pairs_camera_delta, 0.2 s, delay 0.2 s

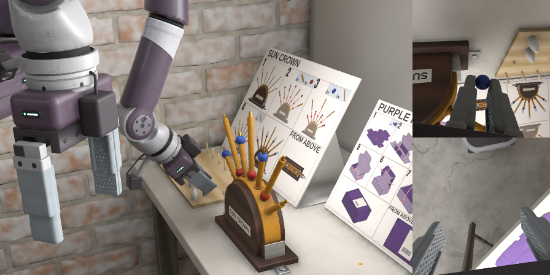R -125 66 557, 5 94 33, 38 -33 86, 94. L -2 91 1137, 57 54 62, -33 -54 78, 17. Base. Camera 1317, -5 -94 -34

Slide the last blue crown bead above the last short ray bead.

R: position x=+0 y=+1 z=-1 rotation rx=+0.1 ry=+0.0 rz=-0.1 | L: position x=+17 y=+3 z=-87 rotation rx=+12.6 ry=-2.0 rz=+4.3 grip=-4 | base forward=+0 left=+0 turn_left=+0.0
